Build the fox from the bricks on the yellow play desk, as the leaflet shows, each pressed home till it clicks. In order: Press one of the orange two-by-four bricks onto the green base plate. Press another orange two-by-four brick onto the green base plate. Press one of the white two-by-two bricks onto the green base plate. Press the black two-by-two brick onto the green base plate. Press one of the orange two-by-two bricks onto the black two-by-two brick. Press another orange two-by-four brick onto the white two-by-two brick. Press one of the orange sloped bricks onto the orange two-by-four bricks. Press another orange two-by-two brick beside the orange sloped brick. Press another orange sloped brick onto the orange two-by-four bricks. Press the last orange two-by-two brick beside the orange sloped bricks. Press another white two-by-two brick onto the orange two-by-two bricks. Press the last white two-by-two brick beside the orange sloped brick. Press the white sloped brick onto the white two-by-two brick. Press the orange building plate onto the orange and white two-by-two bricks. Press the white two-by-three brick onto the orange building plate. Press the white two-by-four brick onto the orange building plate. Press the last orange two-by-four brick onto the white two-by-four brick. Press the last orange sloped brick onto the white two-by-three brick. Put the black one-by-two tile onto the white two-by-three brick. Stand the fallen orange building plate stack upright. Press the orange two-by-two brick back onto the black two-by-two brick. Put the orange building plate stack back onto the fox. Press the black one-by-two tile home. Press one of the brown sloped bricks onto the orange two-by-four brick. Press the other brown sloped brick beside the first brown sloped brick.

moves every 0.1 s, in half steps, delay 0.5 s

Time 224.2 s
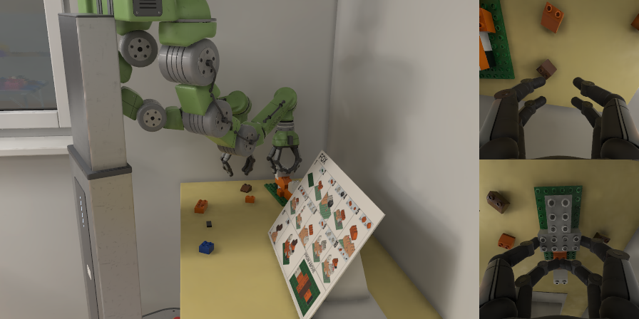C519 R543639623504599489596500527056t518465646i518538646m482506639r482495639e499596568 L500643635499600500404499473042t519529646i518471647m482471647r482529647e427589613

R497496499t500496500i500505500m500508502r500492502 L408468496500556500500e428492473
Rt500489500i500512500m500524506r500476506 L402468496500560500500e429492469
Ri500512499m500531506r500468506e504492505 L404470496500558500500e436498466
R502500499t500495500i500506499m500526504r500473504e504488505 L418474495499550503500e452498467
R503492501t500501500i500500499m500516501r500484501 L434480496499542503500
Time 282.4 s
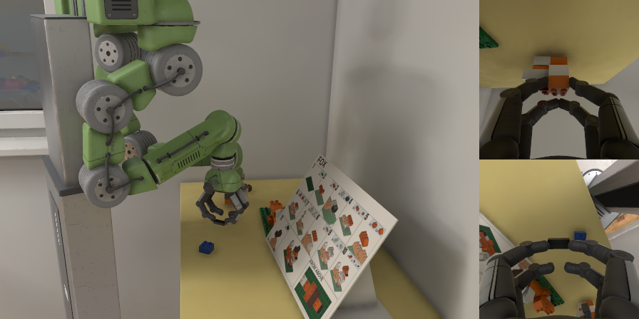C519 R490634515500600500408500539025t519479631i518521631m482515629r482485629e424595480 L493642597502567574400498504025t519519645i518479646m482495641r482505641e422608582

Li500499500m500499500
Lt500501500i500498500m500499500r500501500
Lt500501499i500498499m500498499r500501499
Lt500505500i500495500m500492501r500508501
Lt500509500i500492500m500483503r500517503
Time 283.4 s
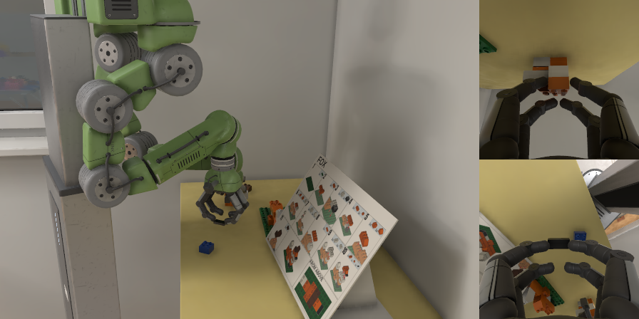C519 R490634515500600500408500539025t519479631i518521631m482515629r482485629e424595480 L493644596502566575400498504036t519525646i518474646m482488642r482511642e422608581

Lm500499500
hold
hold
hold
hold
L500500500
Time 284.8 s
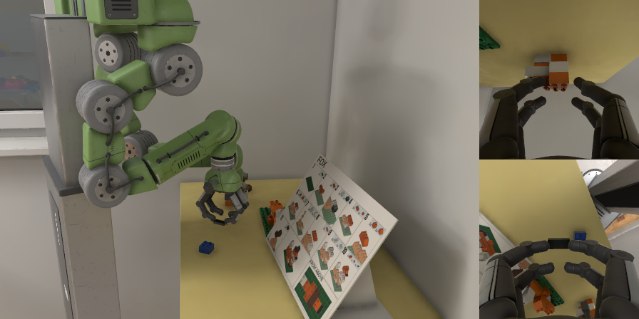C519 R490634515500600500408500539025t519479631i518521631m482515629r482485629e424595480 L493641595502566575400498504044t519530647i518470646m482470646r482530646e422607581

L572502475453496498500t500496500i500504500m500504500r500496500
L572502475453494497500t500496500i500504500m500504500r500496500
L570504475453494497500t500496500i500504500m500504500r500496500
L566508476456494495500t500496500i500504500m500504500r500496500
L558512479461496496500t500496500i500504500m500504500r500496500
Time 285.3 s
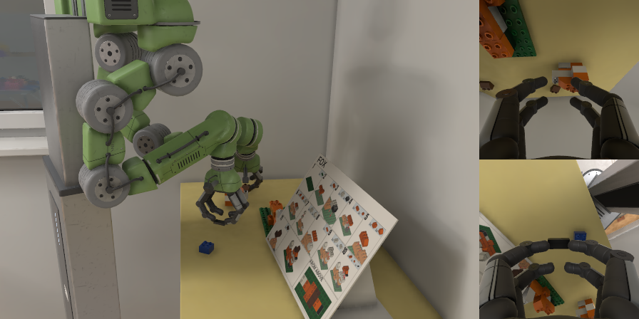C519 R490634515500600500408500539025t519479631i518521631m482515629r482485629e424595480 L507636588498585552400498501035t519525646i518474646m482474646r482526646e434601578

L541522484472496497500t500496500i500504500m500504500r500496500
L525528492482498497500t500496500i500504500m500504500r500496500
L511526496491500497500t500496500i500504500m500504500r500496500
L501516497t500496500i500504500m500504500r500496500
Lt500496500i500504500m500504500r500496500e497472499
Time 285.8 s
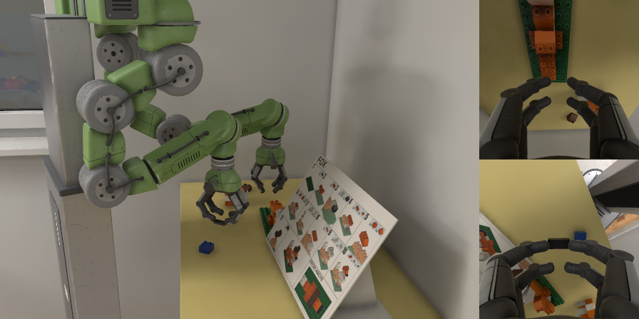C519 R490634515500600500408500539025t519479631i518521631m482515629r482485629e424595480 L526637580499599513400499496022t519519646i518480646m482480646r482520646e451594581

L498504501500500500500t500496500i500504500m500504500r500496500
Lt500496500i500504500m500504500r500496500
Lt500496500i500504500m500504500r500496500
Lt500496500i500505500m500504500r500496500
Lt500496500i500505500m500504500r500496500
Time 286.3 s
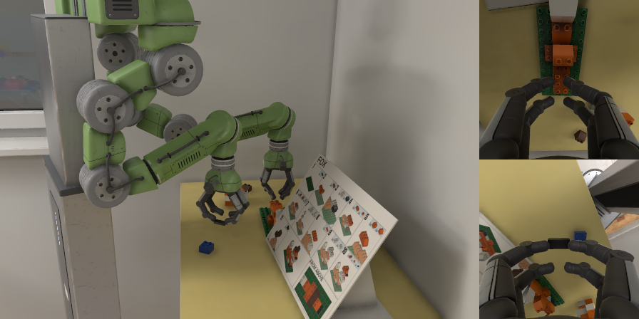C519 R490634515500600500408500539025t519479631i518521631m482515629r482485629e424595480 L531641578500600501400500495010t519512646i518486646m482486646r482515646e455594583

Li500505500m500504500r500496500
Lm500504500r500496500
Lt500496498i500506497m500504498r500496498
Lt500495498i500507497m500505498r500495498
L498504501
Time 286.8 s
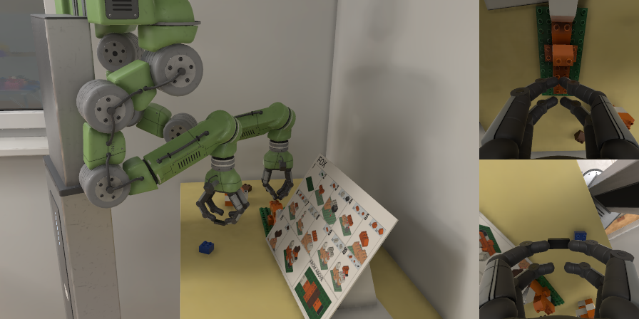C519 R490634515500600500408500539025t519479631i518521631m482515629r482485629e424595480 L531642578500600501400500495000t519506646i518492647m482491646r482509646e455594583

L497508499m500505498
L497514499498500501500
L499518498
L499518498i500506497
L497514499
L498512501t500496498
Re500492500 L500510500e498482501
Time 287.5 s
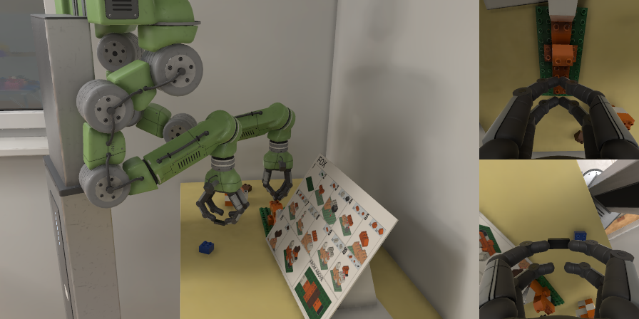C519 R490634515500600500408500539025t519479631i518521631m482515629r482485629e424595480 L531642578500600501400500494000t519505647i518493647m482494646r482506646e455594583

L500510500t500497498r500496498
L498514501i500505498m500504498
L498518501i500504498
L496524501
L496528501t500497498i500503499
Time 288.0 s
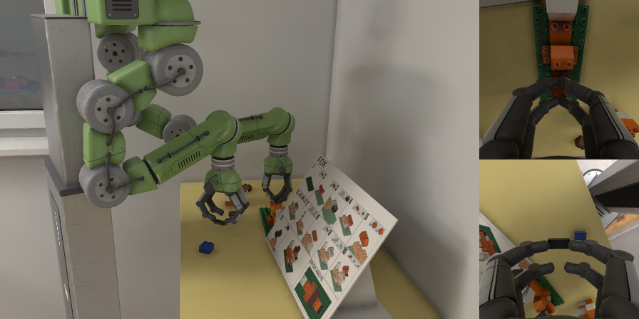C519 R490634515500600500408500539025t519479631i518521631m482515629r482485629e424595480 L531646577500600500400500495000t519505647i518493647m482494646r482506646e455595583

L494530500t500491496i500510496m500509496r500488495
L494530500t500480489i500525486m500524486r500473484
L492530501t499470481i500537473m500536474r500461471
Lt499470480i500538472m500536473r500461470
L489520499i500538473m500535474
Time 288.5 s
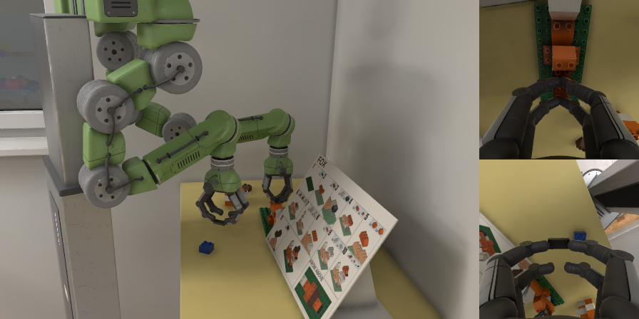C519 R489634515500600500408500539025t519479631i518521631m482515629r482485629e424595480 L532646577501600500400501495000t519506647i518495645m482495645r482507646e455594583

L489512499
L492502501t500472482i500537475m500534476r500462473
L494492500t500471481i500538474m500535475r500462472
L496480501i500539472m500535474r500461470
L498470501
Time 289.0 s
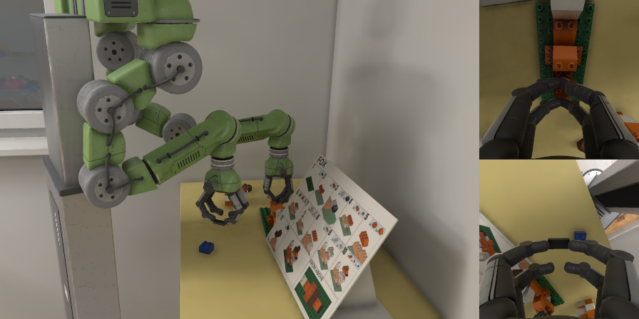C519 R490634515500600500408500539025t519479631i518521631m482515629r482485629e424595480 L532647578501600500400501494000t518504646i518496643m482497643r482506646e455594583

L498472501t500470480m500535474
L499478498
L500490487
L500498475
L501502470
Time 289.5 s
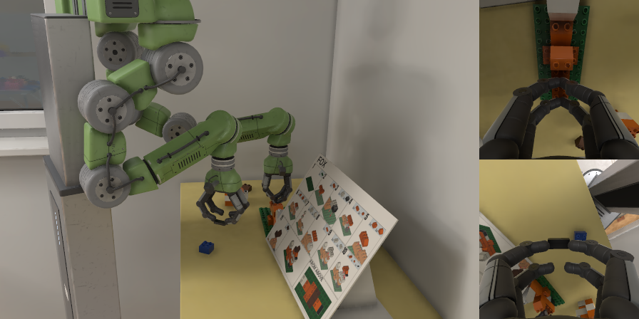C519 R490634515500600500408500539025t519479631i518521631m482515629r482485629e424595480 L531645577500600500400500495000t518505646i518496645m482498643r482506646e455593583

L501502470t500476485i500532479m500528481r500467478
L500506479t500482489i500523486m500520488r500476485
L499508490t500489494i500514493m500511494r500485492
L499510496t500497498i500504499m500501500r500496498
L500510500t500499499i500501500m500498501r500499499
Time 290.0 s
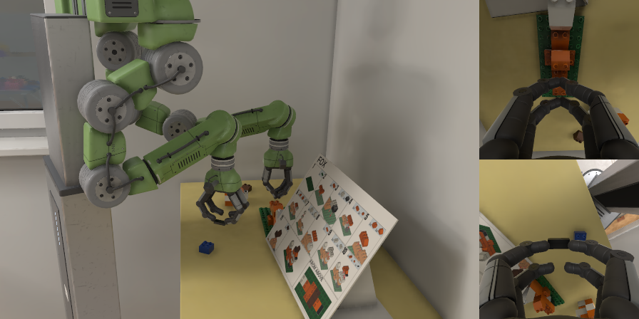C519 R490634515500600500408500539025t518479631i518521631m482515629r482485629e424595480 L531640575500600500400500495000t518505646i518496645m482498643r482506646e455590582

L500510500i500501499
L498508501i500501499
L498510501m500501499
L498514501
L498518501t500493497i500509496m500508496r500491496
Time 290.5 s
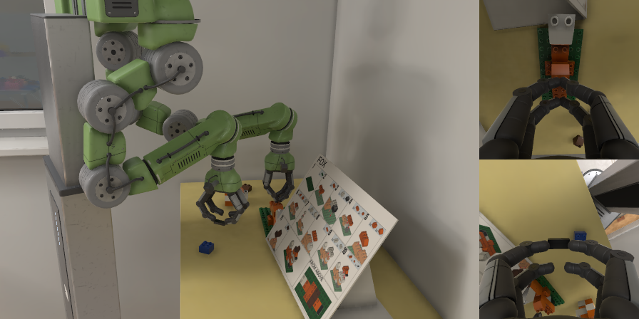C519 R490634515500600500408500539025t519479631i518521631m482515629r482485629e424595480 L531640570500600500400500495000t519506646i518495645m482496644r482507646e456590580

L500522500t500482490i500524485m500524486r500475485
L501524502t500472481i500537472m500536473r500463472
L499524503t500472482i500538472m500536473r500463472
hold
Lt500505503i500497503m500495503r500503502
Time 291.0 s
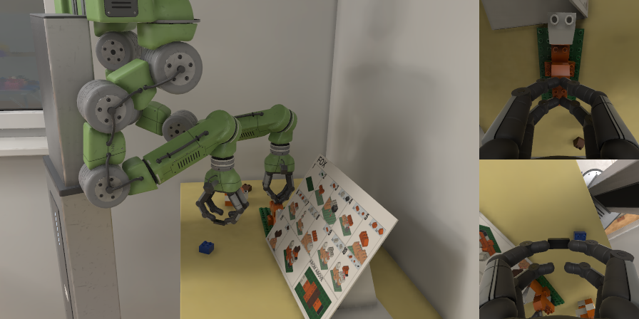C519 R490634515500600500408500539025t519479631i518521631m482515629r482485629e424595480 L531642570500600500400500495000t518507646i518494645m482494645r482508646e456591580

L499516503t500502503i500500502m500498503r500500502
L499510503r500499502
L497504503t500499502m500502501
L496498501t500499499i500505498m500505497r500494497
L496494501t500504500i500499499m500499499r500500498
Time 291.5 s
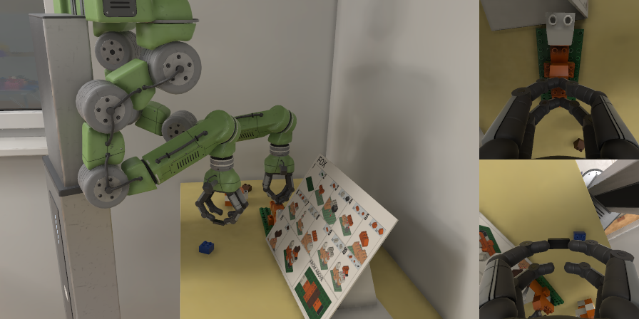C519 R489634515500600500408500539025t519479631i518521631m482515629r482485629e424595480 L531642570500600499400500495000t518504644i518495644m482497643r482506644e456591580

L499490503t500515500i500487500m500486500r500513499
L499496504t500521500i500479501m500478501r500521500
L499502509i500480501r500520501
L497504516t500509500i500488500m500488500
L498504520r500505500
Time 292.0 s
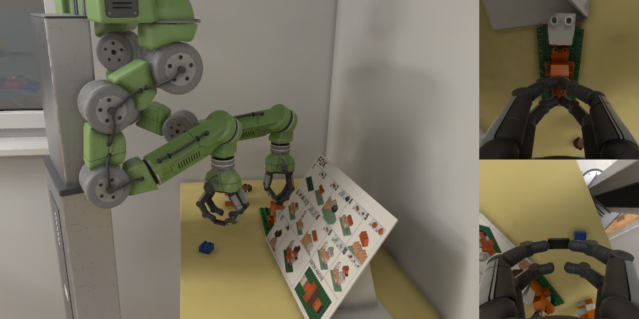C519 R490634515500600500408500539025t518479631i518521631m482515629r482485629e424595480 L531641570500600500400500495000t518506647i518493647m482494647r482507647e456591580

L499506521
L497506522
L497506518
L499504511
L500502506
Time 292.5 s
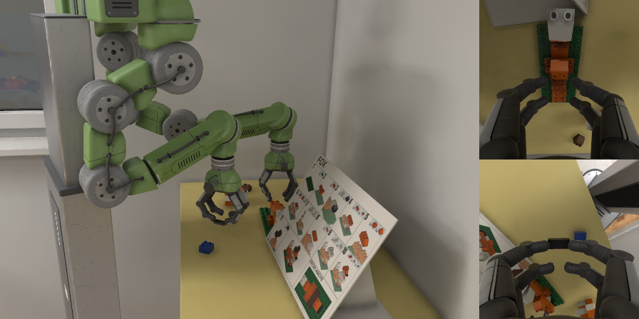C519 R490634515500600500408500539025t519479631i518521631m482515629r482485629e424595480 L531640572500600500400500495039t518528647i518473647m482473647r482527647e455590581

L499502503
hold
hold
hold
hold
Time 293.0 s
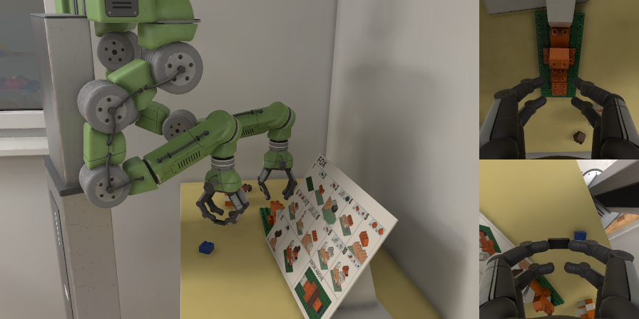C519 R490634515500600500408500539025t519479631i518521631m482515629r482485629e424595480 L531641577500600500400500495041t518529647i518471647m482471647r482529647e455591582

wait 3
L498504507504498499500
L498506513508498499500
L498508520513500500500
L497512524515500501500
L499520521515500499500
L499526517510500499500
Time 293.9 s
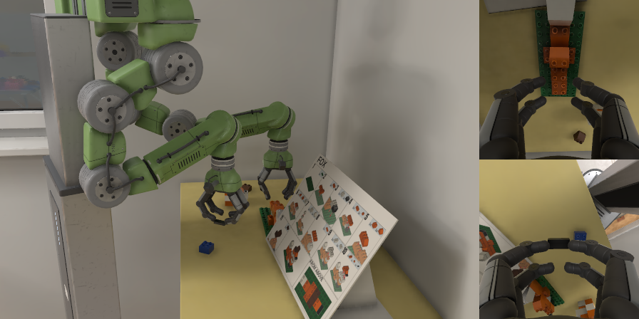C519 R490634515500600500408500539025t519479631i518521631m482515629r482485629e424595480 L531641577500600500400500494041t518529647i518471647m482471647r482529647e455591583

L499528511506500500500
L499528504t500497500i500503500m500503500r500497500
L498524501t500491500i500508500m500509500r500491500
L498518501t500488500i500512500m500512500r500488500
Lt500497499i500504499m500505499r500495499
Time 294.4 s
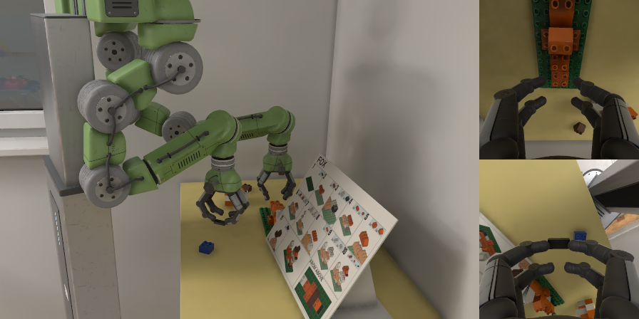C519 R490634515500600500408500539025t518479631i518521631m482515629r482485629e424595480 L531644583500599512400500494042t518529647i518471647m482471647r482529647e454592582

Lt500488495i500519493m500518493r500482493
Lt500476489i500534483m500531484r500469484
Lt500470484i500542476m500536478r500464478
Lm500524485r500476485
L500502500t500469484i500543476m500525485r500475485
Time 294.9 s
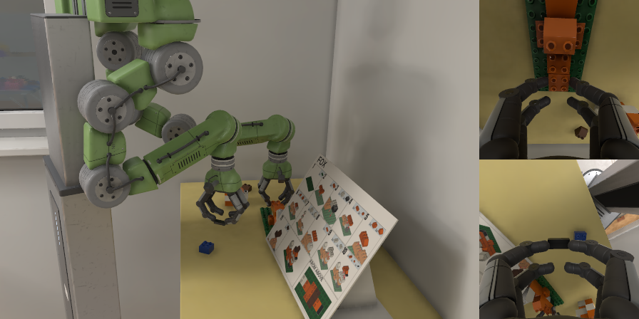C519 R490634515500600500408500539025t519479631i518521631m482515629r482485629e424595480 L531650584499599514400500494028t518521647i518477647m482480647r482520647e454594582

L500506500
L500510500
L498514501e502506499
L498516501
L498518501
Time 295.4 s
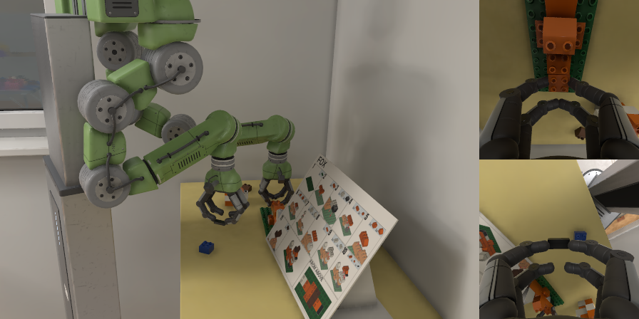C519 R490634515500600500408500539025t518479631i518521631m482515629r482485629e424595480 L531650584499599514400500494025t518519645i518479646m482495640r482505640e454594582

L498520501
hold
hold
L498514501
L496508501
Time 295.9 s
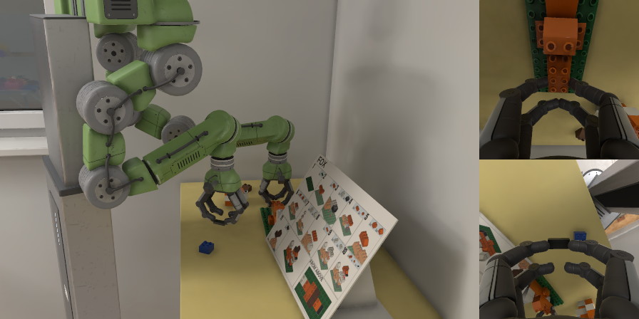C519 R490634515500600500408500539025t519479631i518521631m482515629r482485629e425596480 L531650584500599514400501494024t518519645i518478646m482495641r482505641e454596582

L498504501
L498502501
L498500507
L499500517500498500500
L504502530500496500500t500471486i500544475
L507502542500496500500
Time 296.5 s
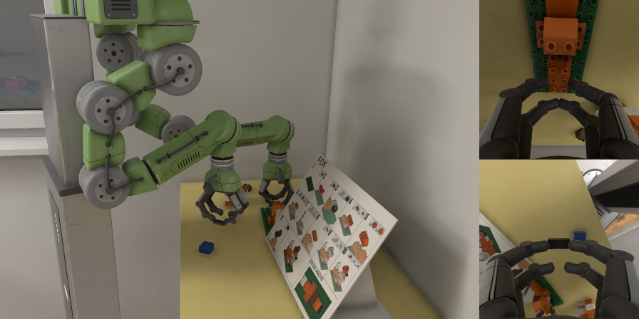C519 R490634515500600500408500539025t518479631i518521631m482515629r482485629e425596480 L531650584500599513400501494025t518519645i518478646m482495641r482505641e454595582

L507502554500494500500
L508502563500492500500
L510502570499492498500
L510502577501492497500
L511502579502492499500
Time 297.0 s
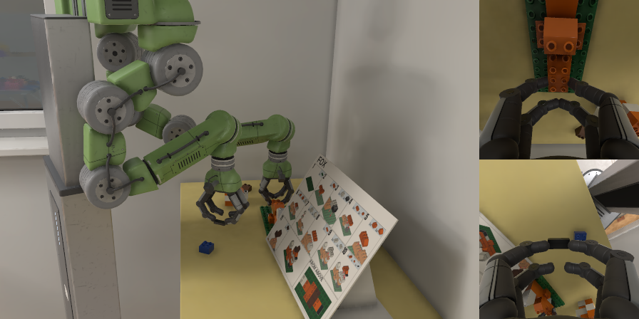C519 R490634515500600500408500539025t518479631i518521631m482515629r482485629e425595480 L531650587499599514400500492025t518519645i518478646m482495641r482505641e455595583

L511502580500490500500
L511502580500490500500
L511502579502492499500
L509502573502492499500
L509502566501492497500
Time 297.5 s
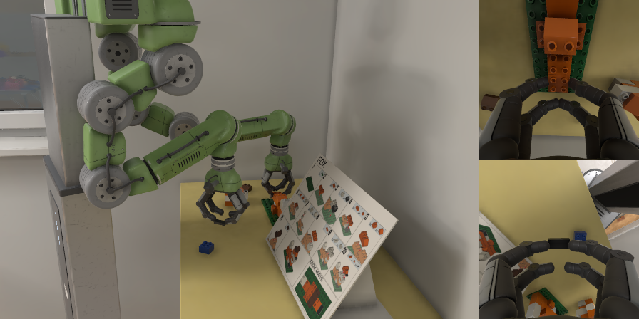C519 R490634515500600500408500539025t518479631i518521631m482515629r482485629e425595480 L534650605498599513401500486025t518519645i518478646m482495641r482505641e458594590

L508502556499494498500
L505502547500496500500
L505502534502496499500
L502502520
L501502508
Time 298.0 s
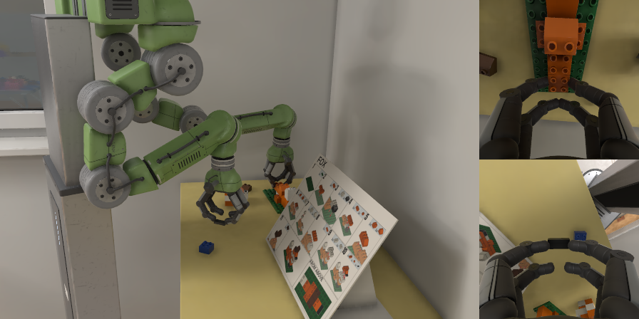C519 R490634515500600500408500539025t519479631i518521631m482515629r482485629e424595480 L537650626496599513403500477025t518519645i518478646m482495641r482505641e464590599

hold
hold
hold
hold
Lt500484494i500525490m500513493r500487493
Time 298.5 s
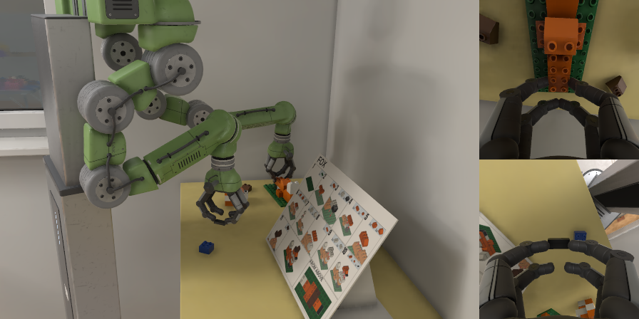C519 R490634515500600500408500539025t519479631i518521631m482515629r482485629e424595480 L538650638496599513404500473025t518519645i518478646m482495641r482505641e467587604

Lt500499500i500501500m500501500r500499500
Lt500501500i500499500m500499500r500501500
Lt500501500i500499500m500499500r500501500
L501502502t500501500i500499500m500499500r500501500
Lt500502500i500498500m500498500r500502500
Lt500509500i500491500m500485503r500516503
Lt500516500i500487500m500476504r500524504
Lt500518500i500483500m500472504r500528504
Lt500516500i500485500m500476502r500524502
Lt500508501i500491500
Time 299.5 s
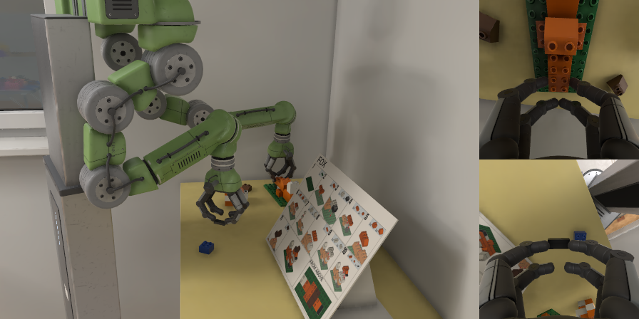C519 R490634515500600500408500539025t519479631i518521631m482515629r482485629e424595480 L538650638497599513404500473030t518522646i518476646m482492642r482507642e467587605

Lt500503500m500492500r500508500
Lm500496500r500504500
hold
hold
hold
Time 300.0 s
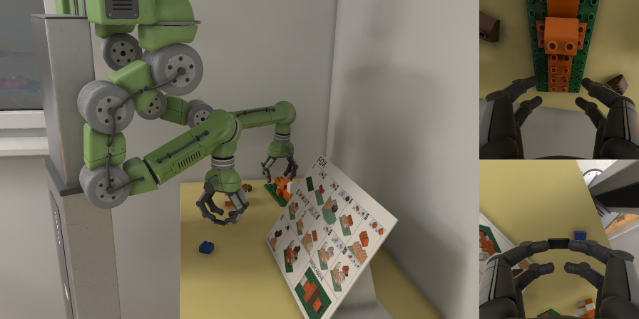C519 R490634515500600500408500539025t519479631i518521631m482515629r482485629e424595480 L538650638497599513404500473071t518544646i518457647m482461647r482539647e468587605

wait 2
L498500501
L500496500
L499484498
L497468497500502500500
L489458491498512501500
L477458482497526499500
L463466470496544499500e459518484
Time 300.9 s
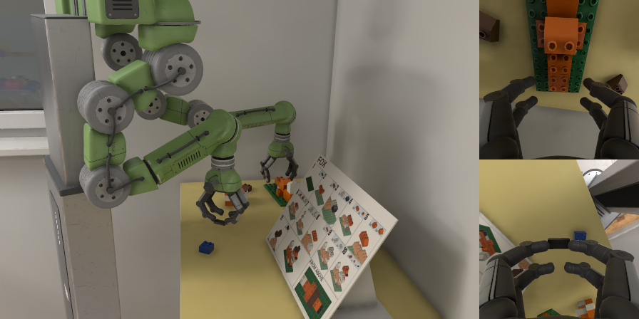C519 R490634515500600500408500539025t519479631i518521631m482515629r482485629e424595480 L538650638496599513404500473074t518545646i518455647m482455647r482545647e467587605

L446480457496562501500e444530478
L437492449494576502500e437532474
L434496446493582504500
L433498444493582504500
L433500442493582504500
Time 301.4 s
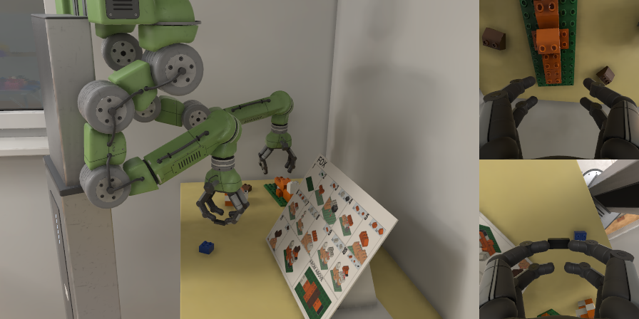C519 R490634515500600500408500539025t519479631i518521631m482515629r482485629e424595480 L535640635499599513401501487074t518545646i518455647m482455647r482545647e464587603

L431500443494584506500
L431498444496584508500
Re500492500 L435500443496584508500e444488478
L438504445496580508500
L445508453498568507500
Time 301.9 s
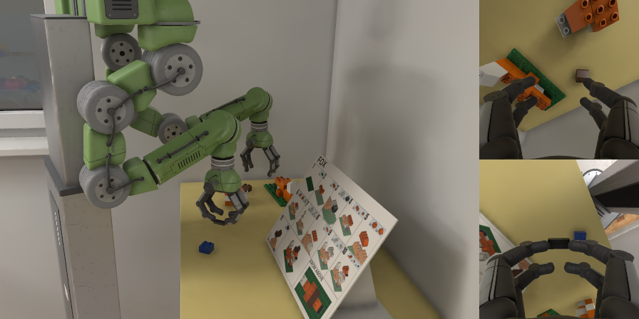C519 R490634515500600500408500539025t519479631i518521631m482515629r482485629e425595480 L518637621505600506417501556074t518545646i518455647m482455647r482545647e446597596

L457514466497552505500
L474518477497534505500
L488516489499516503500
L497510497
hold
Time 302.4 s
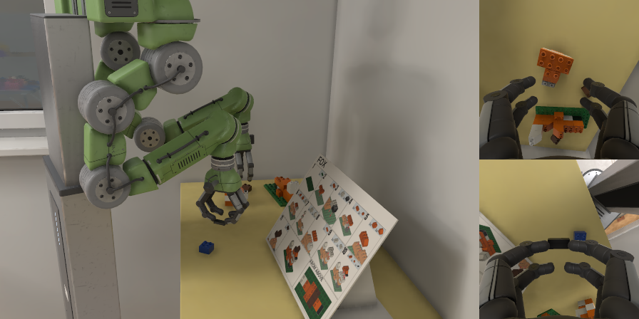C519 R490634515500600500408500539025t519479631i518521631m482515629r482485629e425596480 L501635605502600501478500598074t518545646i518455647m482455647r482545647e429599589

hold
hold
hold
hold
L500510500
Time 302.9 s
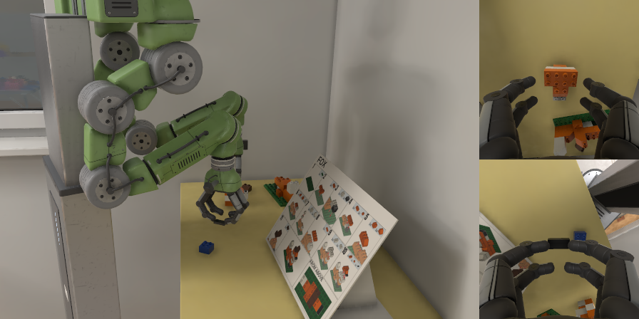C519 R490634515500600500408500539025t519479631i518521631m482515629r482485629e425596480 L496638601500600500500500600074t518545646i518455647m482455647r482545647e423601588

L499516503501502502500
L499522504
L499526504e496496499
L499528503e493496498
L498528501t500497500i500503500m500503500r500497500
L498524501t500491500i500508500m500508500r500492500
L500516500t500487500i500512500m500512500r500488500
L500510500t500488500i500512500m500512500r500488500
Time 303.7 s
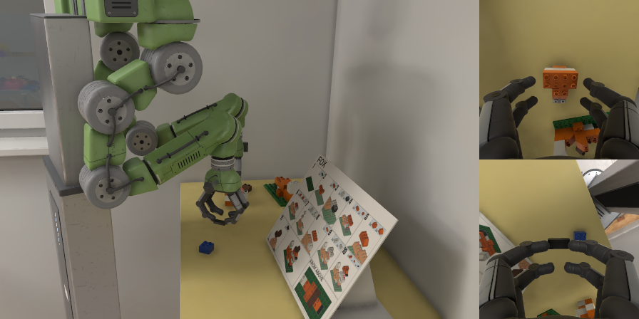C519 R490634515500600500408500539025t519479631i518521631m482515629r482485629e425596480 L496640601499600500500500600074t518545646i518455647m482455647r482545647e424602588

Lt500501500i500499500m500512500r500488500
Lm500512500r500488500
Lm500512500r500488500
Lm500512500r500488500
Lt500487498i500518497m500514495r500486495
